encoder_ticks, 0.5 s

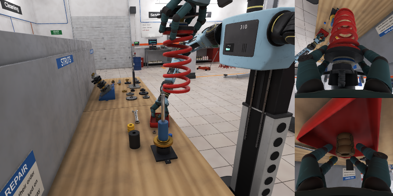R joints 47 70 -101 98 59 -5 -88, 424 -277 805, 46 41 -79, -67 75 0, 55, tips 18 -34 131, 19 37 131, -19 24 130, -19 -24 130. L joints 121 64 -96 99 -60 80 67, 500 218 1291, 25 -47 -85, 88 48 -1, 66, tips 20 38 130, 19 -44 131, -19 -43 131, -19 43 131. Torso joints 808. Base. Camera 696 687 1264, -20 -93 -31, -97 22 -3
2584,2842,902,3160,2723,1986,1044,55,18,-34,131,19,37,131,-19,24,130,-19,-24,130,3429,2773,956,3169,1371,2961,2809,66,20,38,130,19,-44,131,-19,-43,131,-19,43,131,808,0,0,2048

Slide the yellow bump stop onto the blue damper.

2613,2881,903,3215,2731,1956,1044,60,19,-38,131,19,38,131,-19,38,132,-19,-38,132,3435,2774,959,3169,1373,2967,2812,51,19,1,119,19,17,104,-19,16,105,-19,-16,105,808,0,0,2048
